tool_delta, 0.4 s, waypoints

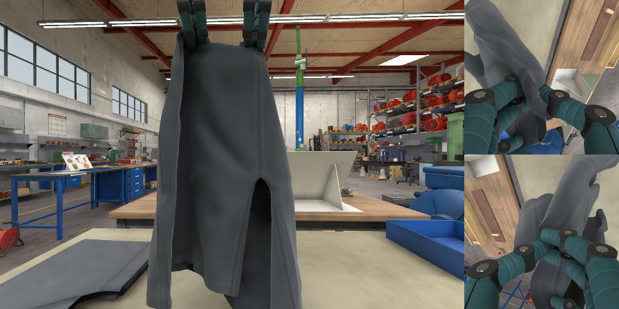R 42 -202 297, -10 89 45, -19 42 -88, 0, tips 0 -2 141, 12 7 145, -12 8 145. L -64 -209 303, 9 86 50, -16 -48 86, 0, tips 0 2 141, 12 -8 145, -12 -8 145. Base. Head 0 0. Camera 313, 0 0 100, 100 0 0

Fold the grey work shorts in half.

R494502503498500500535t500469504i500526501m500526501 L499500499500500500501t500480487i500520490m500520490 B500500500 E500501
